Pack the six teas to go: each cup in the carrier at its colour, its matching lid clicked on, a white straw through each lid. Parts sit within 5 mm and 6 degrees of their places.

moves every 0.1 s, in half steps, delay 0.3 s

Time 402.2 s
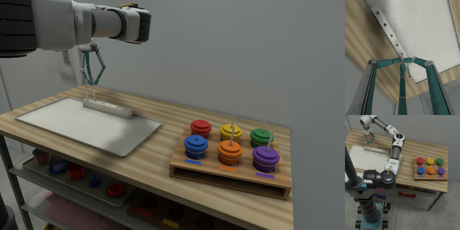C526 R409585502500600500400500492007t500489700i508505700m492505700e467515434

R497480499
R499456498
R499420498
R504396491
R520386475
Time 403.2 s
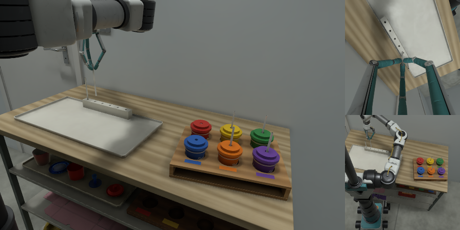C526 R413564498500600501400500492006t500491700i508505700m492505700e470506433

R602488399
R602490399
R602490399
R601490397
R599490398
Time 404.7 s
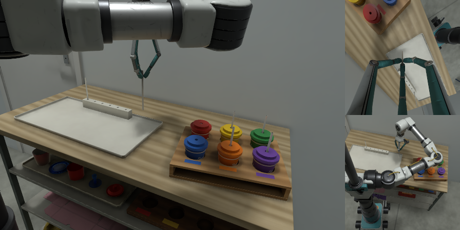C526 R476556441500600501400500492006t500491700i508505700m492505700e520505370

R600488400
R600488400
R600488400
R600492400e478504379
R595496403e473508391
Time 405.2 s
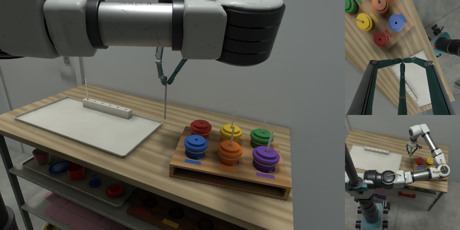C526 R497554421500600501400500492006t500491700i508505700m492505700e523506342

R580506418
R562514435
R537516461
R518514479
R505508493
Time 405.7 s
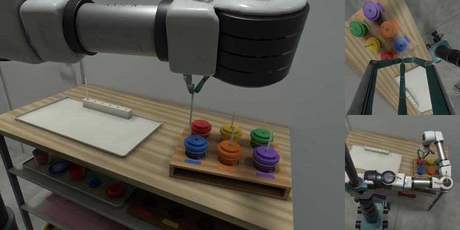C526 R515554404500600501400500492006t500491700i508505700m492505700e519506319

hold
hold
hold
hold
hold
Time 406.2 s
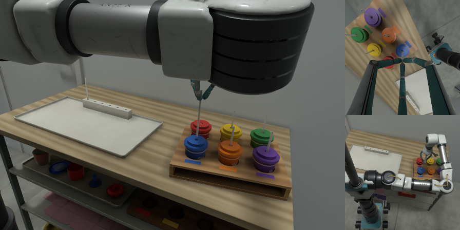C526 R520557399500600500400500492006t500491700i508505700m492505700e517507313

hold
R497502499
R497504499
R497506499501500502500
R499506498
R499508498
R499512498
R497520499
R497530499
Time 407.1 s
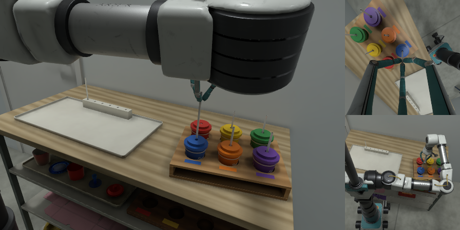C526 R520558400500600501400500492006t500491700i508505700m492505700e517507313

R497548499
R497566499500500500500
R496582497
R496584497
R496572497e497504490
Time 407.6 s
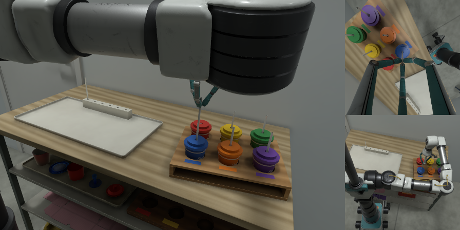C526 R520562400500600500400500492006t500491700i508505700m492505700e516506312

R497552499e498504497
R497532499e499506498
R497518499
hold
hold
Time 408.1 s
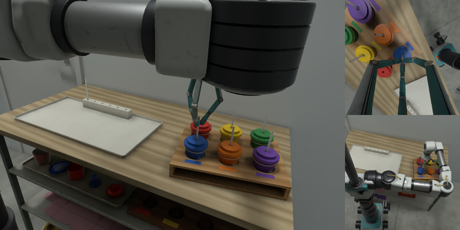C526 R520578400499600500400499492006t500491700i508505700m492505700e516507311

hold
hold
Rt500495500i504502500m496502500
Rt500493500i506503500m494503500
R497496499
hold
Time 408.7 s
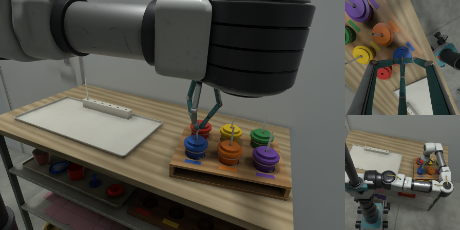C526 R520581400499600500400499492006t500491700i508505700m492505700e516507310

hold
hold
R496496497
hold
hold
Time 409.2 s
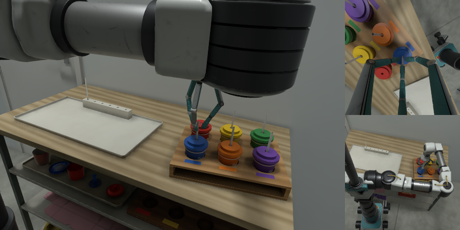C526 R520581400499600500400499492019t500484700i514508700m486508700e516507311

R497494499
R497476499
R494456501
R478434517
R456422536
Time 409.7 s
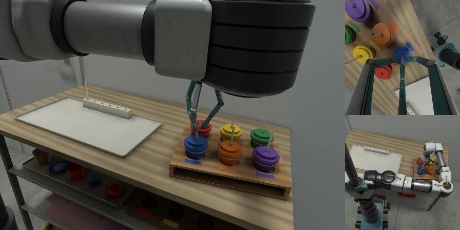C526 R520581400499600500400499492019t500484700i514508700m486508700e516507310

R429436561
R407460580
R393484592
R388496598
R386502599
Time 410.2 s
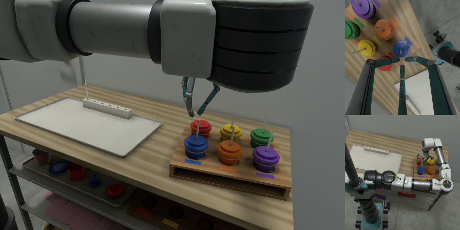C526 R515570404499600501400500492019t500484700i514508700m486508700e518507316

R386504599
R385504597e508500633
R385504597
R386504599
R386504599
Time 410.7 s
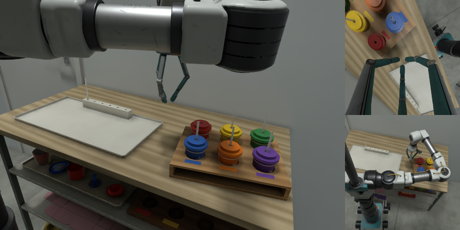C526 R494568423500600500400500492019t500484700i514508700m486508700e523507340

R386504599
R385506597
R385504597
R385504597
R386504599e437502629
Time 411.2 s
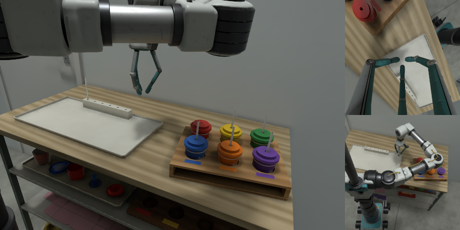C526 R473570441500600500400500492019t500484700i514508700m486508700e520507370

R386506599e428498625
R388506598502500499500
R387504596
R385504597
R385504597
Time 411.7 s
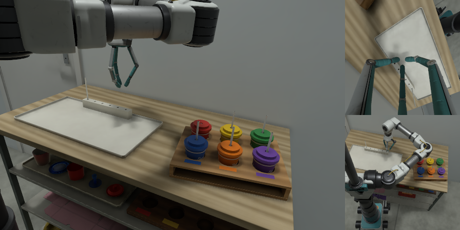C526 R451571461499600500400499492019t500484700i514508700m486508700e508508398

R386504599
R386506599
R388506598
R387506596502500499500
R388514595
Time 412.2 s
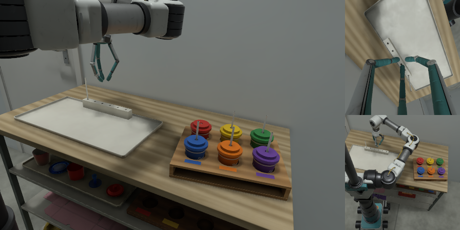C526 R428573481500600499400500492019t500484700i514508700m486508700e489508421

R396526588
R425544563
R456558536
R482552513
R494536501
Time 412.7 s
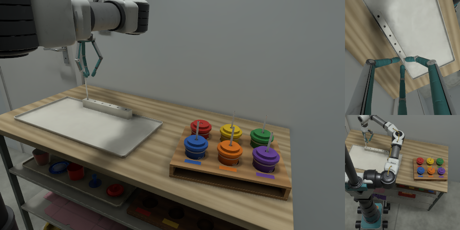C526 R406575500500600499400500492019t500484700i514508700m486508700e463508436

R497516499
hold
hold
hold
hold
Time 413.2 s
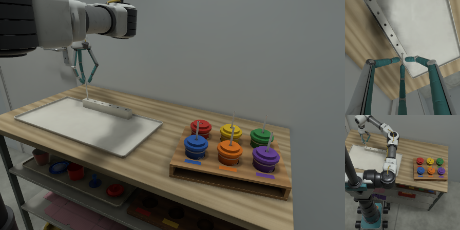C526 R399584507500600500400500492019t500484700i514508700m486508700e456512438

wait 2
Rt500502500i497499500m503499500
hold
Rm503498500
Rt500503500i497498500m503498500
Ri497498500m503498500
Rt500503500m503498500
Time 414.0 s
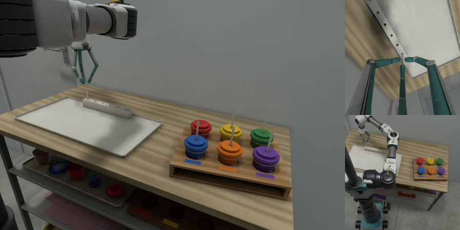C526 R399585507500600500400500492014t500486700i511507700m489507700e456513438

Rt500503500
hold
hold
hold
R499480498
R499456498
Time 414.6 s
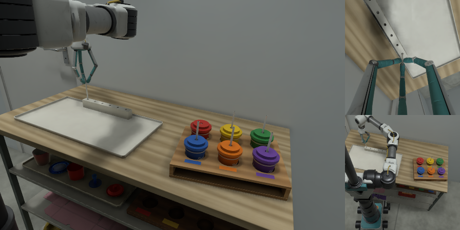C526 R399585507500600500400500492006t500491700i508505700m492504700e456513438

R498420497
R503396494
R523386480
R551394464
R581418445
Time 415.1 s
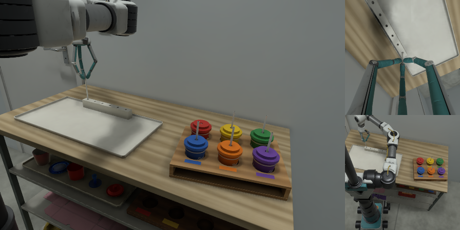C526 R399577507500600500400500492006t500491700i508505700m492504700e456510439

R600446432
R614470425
R617482423
R618486420
R618488420
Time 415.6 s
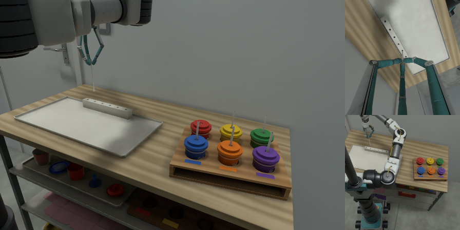C526 R410561500500600501400500492006t500491700i508505700m492504700e469501433

R618490420
R618490420
R618490420
R618490420
R616490421
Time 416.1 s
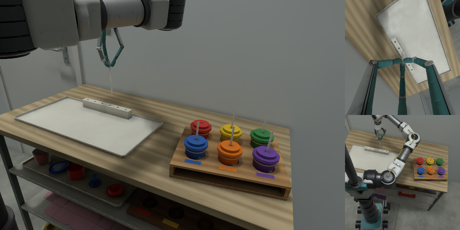C526 R437558484500600501400500492006t500491700i508505700m492504700e491502418

R616490421e571498389
R616490421
R618488420
R619488422
R619488422
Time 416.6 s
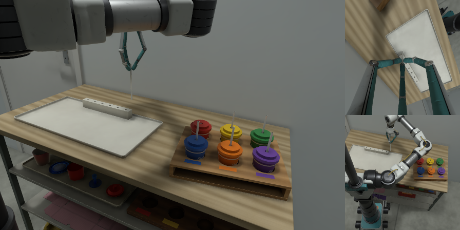C526 R459557470500600501400500492006t500491700i508505700m492504700e508503398

R619490422
R618490420
R618490420
R618490420
R618488420
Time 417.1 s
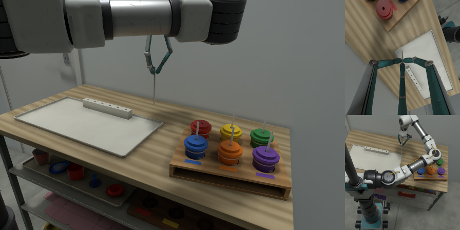C526 R486555453500600501400500492006t500491700i508505700m492504700e518503375

R617490423
R615492424
R612496426
R594504435
R574512447
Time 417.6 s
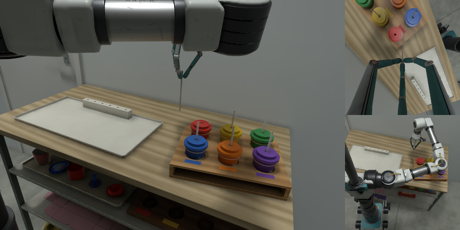C526 R508554439500600500400500492006t500491700i508505700m492504700e522504355

R543516467
R521514484
R506508494
hold
hold
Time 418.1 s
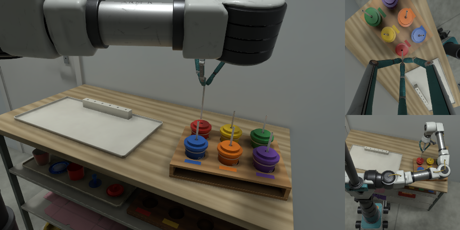C526 R527555427500600500400500492006t500491700i508505700m492504700e523505342

R496498497
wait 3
R497502499
R497506502
R497508502501500502500
R497506502
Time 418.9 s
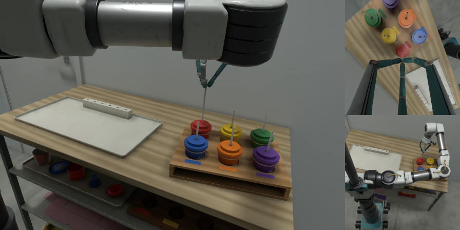C526 R527557427500600500400500492006t500491700i508505700m492504700e523505341

R497508499
R497510499
R496518497500500500500
R497528499
R497548499
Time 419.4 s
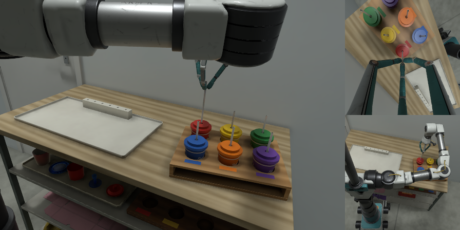C526 R527559428499600500400499492006t500491700i508505700m492504700e523506341

R497568499
R496582497
R498584497
R498570497
R496552497
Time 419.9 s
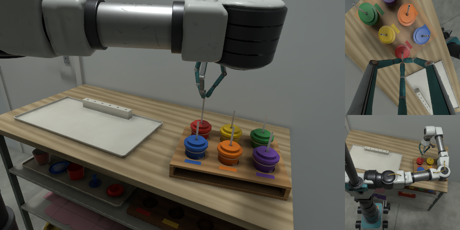C526 R527568428499600500400499492006t500491700i508505700m492504700e523507340

R496534497
R497518499
R497508499
hold
hold
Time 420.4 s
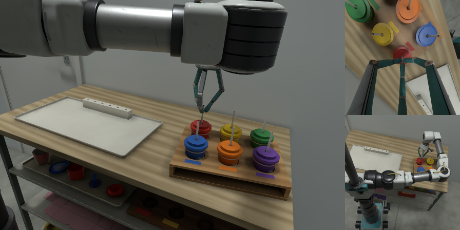C526 R527580428499600500400499492006t500491700i508505700m492504700e522508338

hold
Rt500498500i502501500m498501500
R497494499t500493500i506503500m494504500
hold
hold
hold
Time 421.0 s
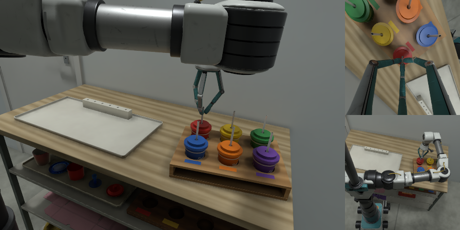C526 R527581428499600500400499492008t500490700i509505700m492505700e522508338

hold
hold
hold
hold
hold
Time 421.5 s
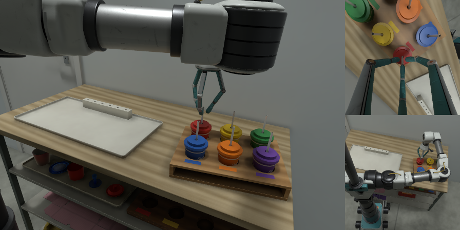C526 R527581428499600500400499492019t500484700i514508700m486508700e522508338

hold
R496480497t500496500i504502500m496502500e500510500
R496460497t500490500i508505500m491505500
R495432496t500486500i513507500m487507500
R492408491t500483500i515509500m485508500
R483392473t500483500i515509500m485509500
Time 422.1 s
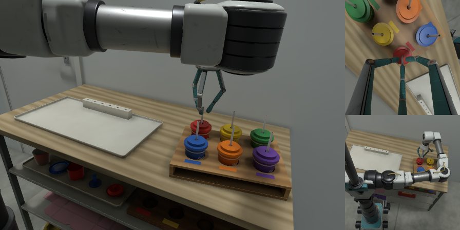C526 R527580428499600500400499492021t500483700i515508700m486508700e522509338

R473390456t500483500i515509500m485509500
R466396439t500483500i515509500m484509500
R461408430t500486499i513508499m487507499
R464426436m492505499
R469442449t500496500
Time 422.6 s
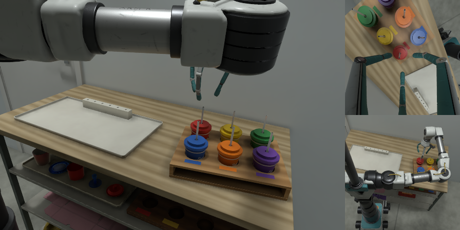C526 R526564425499600501400499492071t500458700i536521700m464521700e522508337

R479462466
R486476480
R491488489
hold
hold
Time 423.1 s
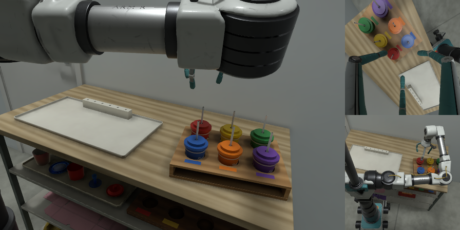C526 R520549413500600501400500492100t500443700i549528699m452528699e521506329

hold
hold
hold
hold
hold
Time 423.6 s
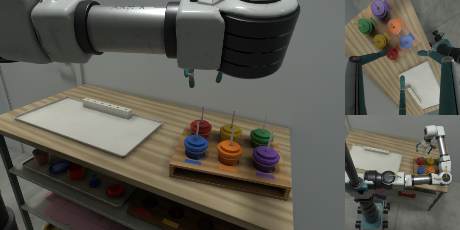C526 R519548412499600500400499492100t500443700i549528699m451528699e521506328

hold
hold
hold
hold
hold
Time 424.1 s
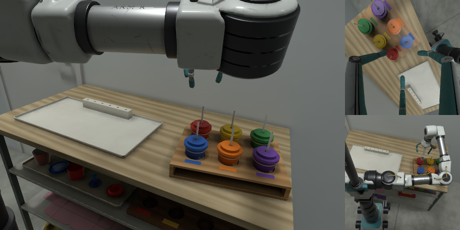C526 R519548412499600500400499492100t500443700i549528699m451528699e521506328

done
